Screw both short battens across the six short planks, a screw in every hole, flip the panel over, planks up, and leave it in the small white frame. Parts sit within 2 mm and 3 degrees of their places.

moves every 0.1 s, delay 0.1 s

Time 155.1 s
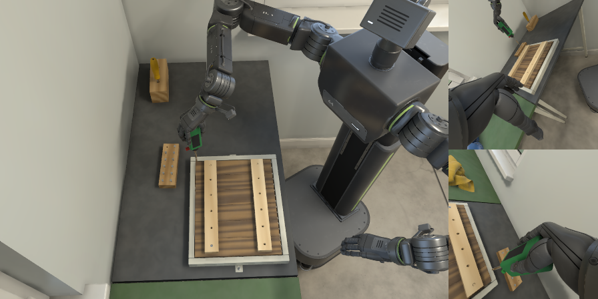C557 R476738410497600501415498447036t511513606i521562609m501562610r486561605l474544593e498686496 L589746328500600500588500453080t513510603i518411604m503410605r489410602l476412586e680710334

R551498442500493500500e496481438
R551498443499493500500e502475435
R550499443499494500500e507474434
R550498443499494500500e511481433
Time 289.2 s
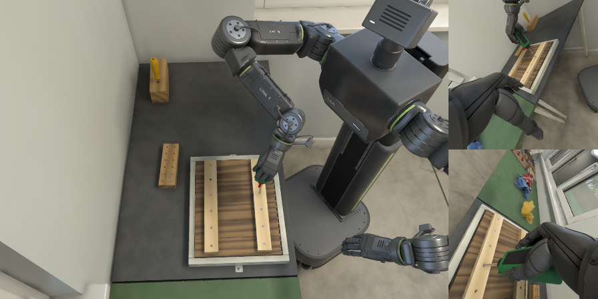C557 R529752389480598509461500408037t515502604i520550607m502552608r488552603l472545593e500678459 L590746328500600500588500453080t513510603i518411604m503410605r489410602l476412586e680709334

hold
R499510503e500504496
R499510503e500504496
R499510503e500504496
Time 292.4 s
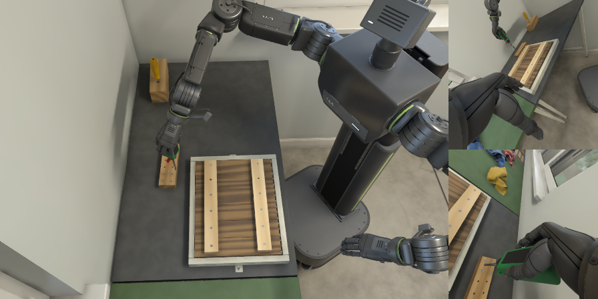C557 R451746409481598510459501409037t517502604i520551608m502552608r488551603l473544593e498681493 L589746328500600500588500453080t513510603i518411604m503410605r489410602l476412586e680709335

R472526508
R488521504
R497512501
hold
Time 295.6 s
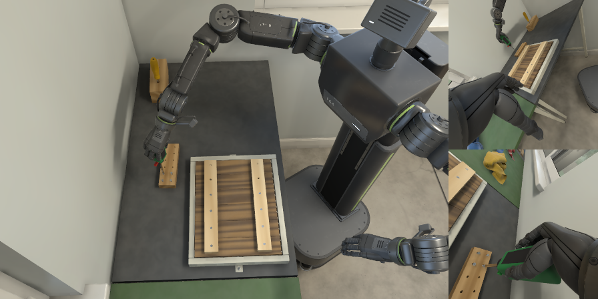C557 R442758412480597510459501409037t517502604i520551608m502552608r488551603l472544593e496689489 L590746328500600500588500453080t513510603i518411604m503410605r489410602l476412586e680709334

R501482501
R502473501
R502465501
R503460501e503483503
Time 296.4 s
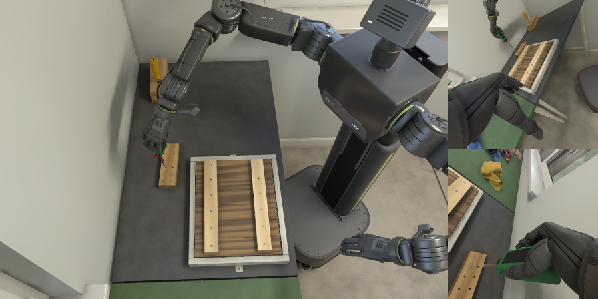C557 R446742411479597510459501409037t518502604i520551608m502552608r488551603l472544593e498682492 L589746328500600500588500453080t513510603i518411604m503410605r489410602l476412586e680709335

R569494486
R574498485e505484501
R575499485
R572500485
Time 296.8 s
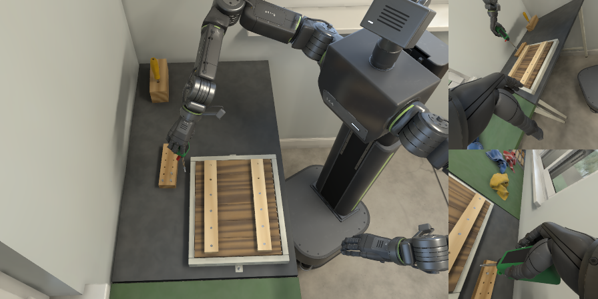C557 R466740406479597510459501409037t518502604i520551608m502552608r488551603l472544593e499677494 L589746328500600500588500453080t513510603i518411604m503410605r489410602l476412586e680709335

R559504488
R542507491
R525508496
R512505499
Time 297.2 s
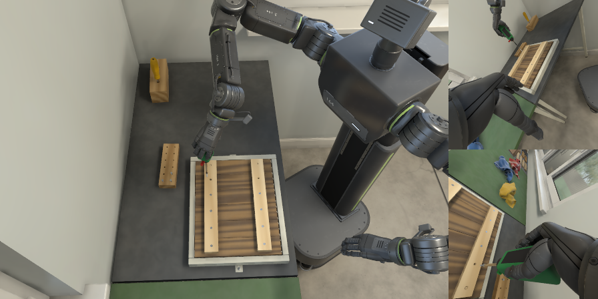C557 R484741402479597510459501409037t518502604i520551608m502552608r488551603l473544593e500674492 L590746327500600500588500453080t513510603i518411604m503410605r489410602l476412586e680709335

hold
hold
hold
hold
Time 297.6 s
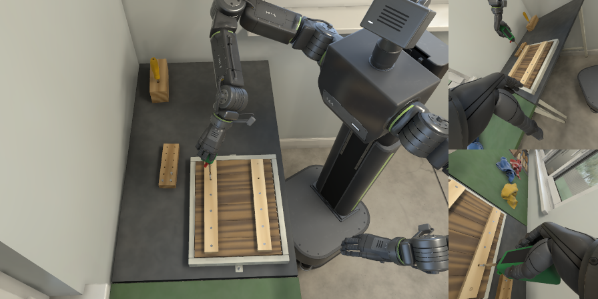C557 R486743402479597510459501409037t518502604i520551608m502552608r488551603l472544593e500675491 L589746328500600500588500453080t513510603i518411604m503410605r489410602l476412586e680709335

hold
hold
hold
hold
R500499502
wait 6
R501501501
R501503501
R501508501
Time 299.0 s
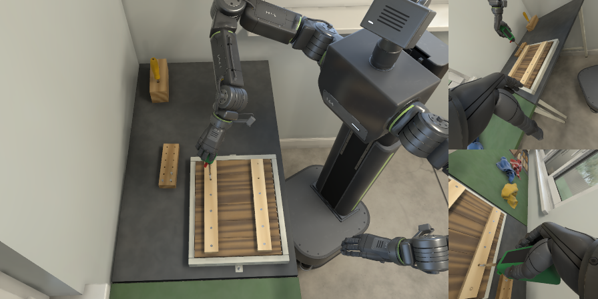C557 R485743402480597510459501409037t518502604i520551608m502552608r488551603l472544593e499675491 L589746328500600500588500453080t513510603i518411604m503410605r489410602l476412586e680709335

R501510501
R501512502
R501511502
R502510503e499502497
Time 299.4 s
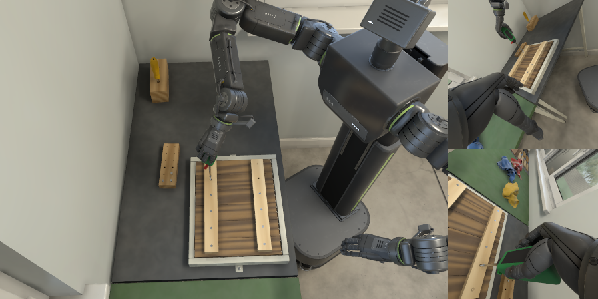C557 R485746402480597510459501409037t518502604i520551608m502552608r488551603l472544593e499677490 L589746327500600500588500453080t513510603i518411604m503410605r489410602l476412586e680709335

R501509502
R501507502
R501507502
R501506502
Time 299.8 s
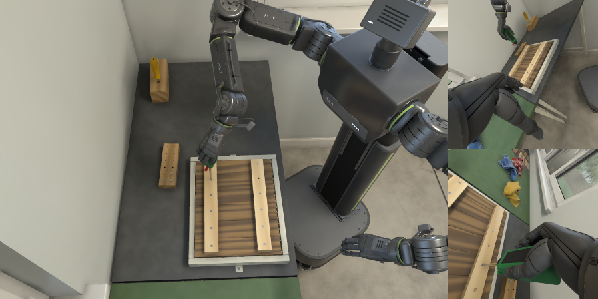C557 R486749402479597510459501409037t518502604i520551608m502552608r488551603l472544593e498678490 L589746328500600500588500453080t513510603i518411604m503410605r489410602l476412586e680709335

R500507502500500499500
R499507502
R499508503
hold
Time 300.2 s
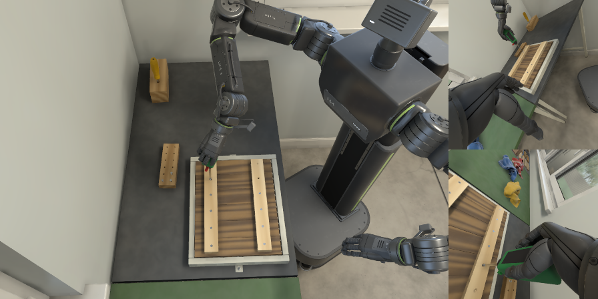C557 R486750402479597510460500408037t517502604i520551608m502552608r488551603l472544593e498678489 L590746328500600500588500453080t513510603i518411604m503410605r489410602l476412586e680709334

hold
hold
hold
hold
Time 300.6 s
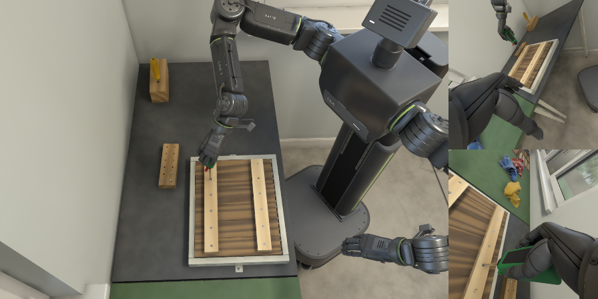C557 R486750402479597510460500408037t517502604i520551608m502552608r488551603l472544593e498678489 L590746327500600500588500453080t513510603i518411604m503410605r489410602l476412586e680709334

hold
hold
hold
hold
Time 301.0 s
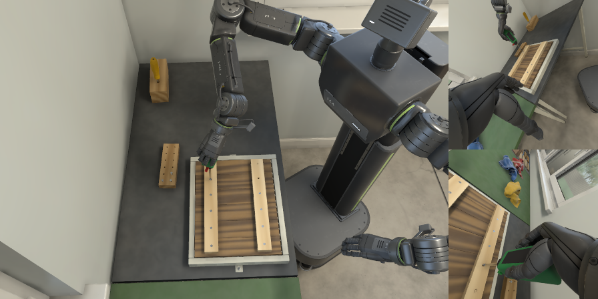C557 R486750402479597510460500408037t517502604i520551608m502552608r488551603l472544593e498679489 L590746327500600500588500453080t513510603i518411604m503410605r489410602l476412586e680709334

hold
hold
hold
hold
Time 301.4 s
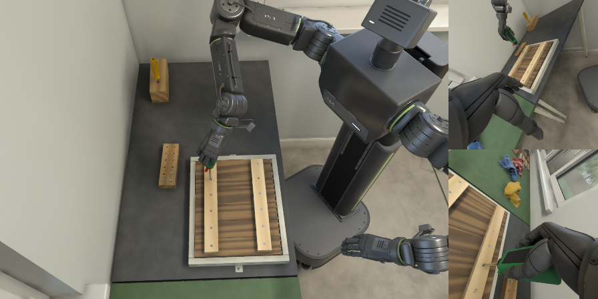C557 R486750402479597509460500408037t517502604i520551608m502552608r488551603l472544593e498679489 L590746327500600500588500453080t513510603i518411604m503410605r489410602l476412586e680709334

R498508503
R497510503
hold
R498510504
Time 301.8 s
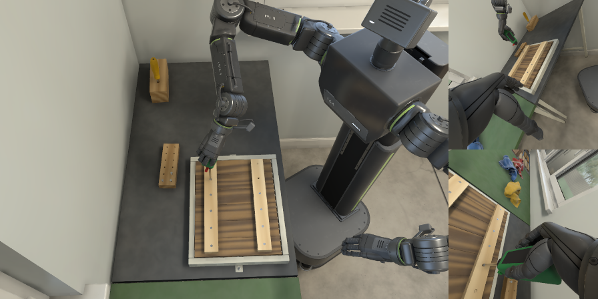C557 R486751402479597509460500408037t517502604i520551608m502552608r488551603l472544593e498679490 L590746328500600500588500453080t513510603i518411604m503410605r489410602l476412586e680709334

R498510504
R498511504
hold
hold
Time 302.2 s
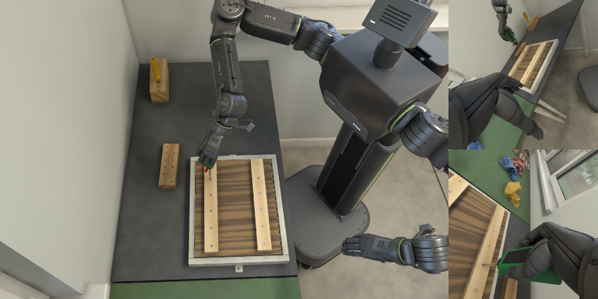C557 R486751402479597509460500408037t516502604i520551608m502552608r488552603l472544593e498679489 L590746328500600500588500453080t513510603i518411604m503410605r489410602l476412586e680709334

R498511503
hold
hold
R498511503
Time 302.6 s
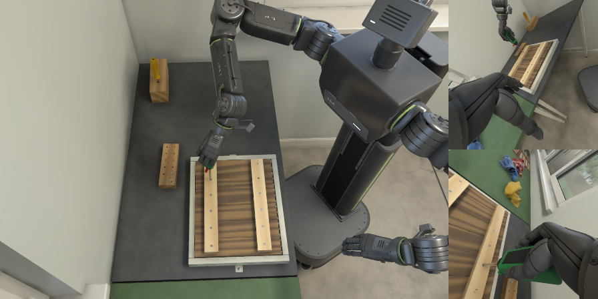C557 R486751402479597509460500408037t516502604i520551607m502552608r488552603l472544593e498679489 L590746328500600500588500453080t513510603i518411604m503410605r489410602l476412586e680709334

hold
hold
R498511504
hold
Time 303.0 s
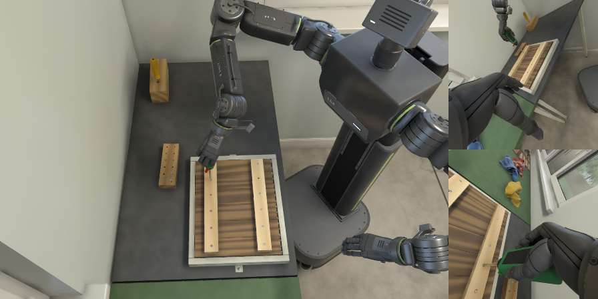C557 R486752402479597509460501408037t515502604i520551607m502552608r488552603l472545593e498680489 L590746328500600500588500453080t513510603i518411604m503410605r489410602l476412586e680709334

R498511504
hold
hold
R498511503
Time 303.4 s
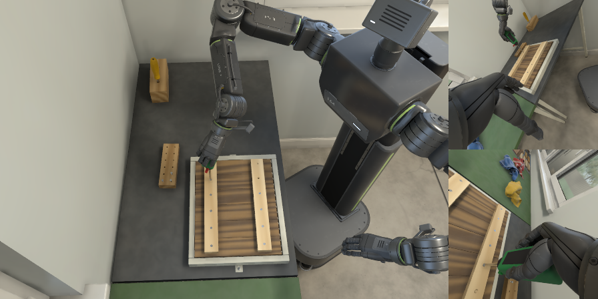C557 R486752402479597509461500408037t515502604i520550607m502552608r488552603l472545593e498680489 L590746328500600500588500453080t513510603i518411604m503410605r489410602l476412586e680709334

hold
R498511503
hold
hold
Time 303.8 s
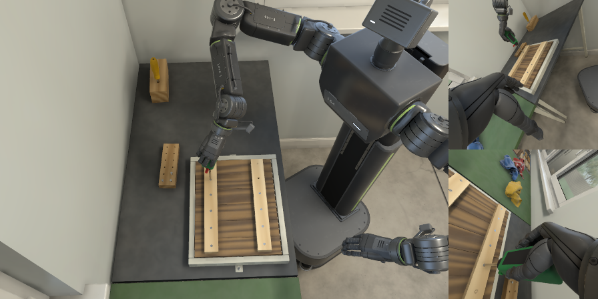C557 R486752402479597509461500408037t515501604i520550607m502552608r488552603l472545593e498680489 L590746328500600500588500453080t513510603i518411604m503410605r489410602l476412586e680709334

hold
hold
hold
R499506503
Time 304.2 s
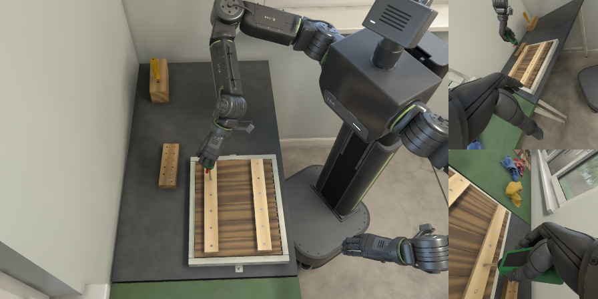C557 R485753402479597509461500408038t511500604i520548607m502551608r488553603l472546593e498680489 L590746328500600500588500453080t513510603i518411604m503410605r489410602l476412586e680709334

R500503502
R501500502
R501496501
R501491501
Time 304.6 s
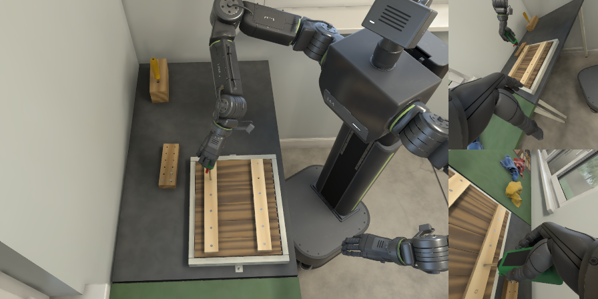C557 R486752402480597509461501408038t513500604i520549607m502551608r488552603l472545593e498680489 L590746327500600500588500453080t513510603i518411604m503410605r489410602l476412586e680709334

R499486502
R491480505500500500500
R480478508500498500500
R462483512500495500500
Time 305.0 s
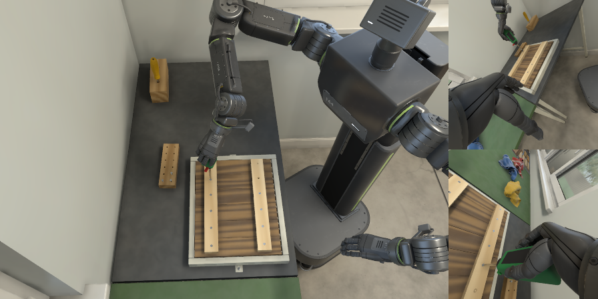C557 R485749402480598510460501408037t518502604i520551607m502552608r488551603l473544593e498679490 L589746327500600500588500453080t513510603i518411604m503410605r489410602l476412586e680709335

R447490516500493500500e501508517
R437495519500491500500
R433499521500491501500
R436506520500491501500
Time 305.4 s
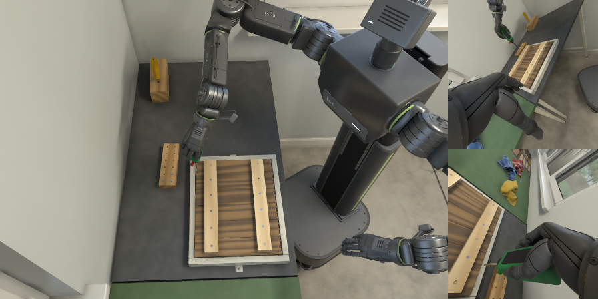C557 R471746406480598509466502406037t518502604i520551608m502552608r488551603l473544593e499679495 L589746327500600500588500453080t513510603i518411604m503410605r489410602l476412586e680709335

R443516519500492501500
R460523514500494501500
R476526508
R490520504
